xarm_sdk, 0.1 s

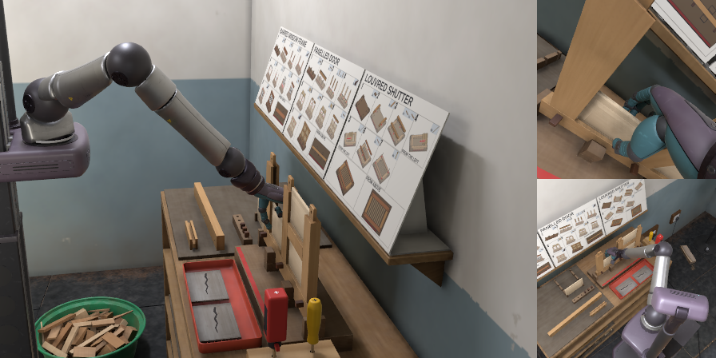R 636 -217 944, 14 1 -99, 99 2 14, 42, tips 15 18 124, 23 75 126, 6 75 125, -10 40 66, -21 39 59. Camera 156 -1708 1653, 27 90 -35, 96 -28 3
arm.set_servo_cartesian([636.4, -217.2, 943.7, 171.9, -0.4, 91.0])
arm.set_gripper_position(368)
arm.move_thumb(15.0, 18.2, 124.1)
arm.move_index(23.2, 74.7, 125.5)
arm.move_middle(5.9, 75.0, 125.0)
arm.move_ring(-9.7, 40.0, 66.1)
arm.move_little(-21.5, 39.1, 59.2)

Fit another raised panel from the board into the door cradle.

arm.set_servo_cartesian([636.3, -216.1, 948.8, 172.0, -0.6, 91.0])
arm.set_gripper_position(371)
arm.move_thumb(15.0, 18.3, 124.1)
arm.move_index(23.3, 74.7, 125.5)
arm.move_middle(5.3, 74.6, 125.2)
arm.move_ring(-10.6, 40.1, 65.9)
arm.move_little(-21.3, 39.1, 59.1)
